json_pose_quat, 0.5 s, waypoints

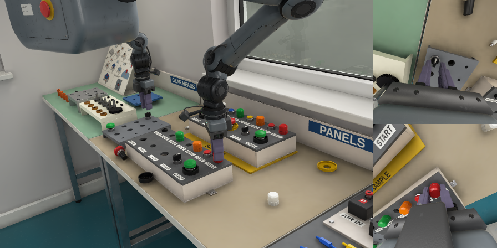R 294 -157 90, 0 0 -100, -65 -76 0, 28. L 497 397 88, 0 0 -100, -13 -99 0, 22. Base. Camera -474 -803 601, 66 66 -37, 67 -73 -10
{"right": {"position": [0.294, -0.157, 0.090], "rotation": [0.000, 0.938, -0.346, 0.000], "gripper": 0.028}, "left": {"position": [0.497, 0.397, 0.088], "rotation": [0.000, -0.998, 0.064, 0.001], "gripper": 0.022}, "base": [0.000, 0.000, 0.000]}

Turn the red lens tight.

{"right": {"rotation": [0.000, 0.858, -0.514, 0.000], "gripper": 0.023}}
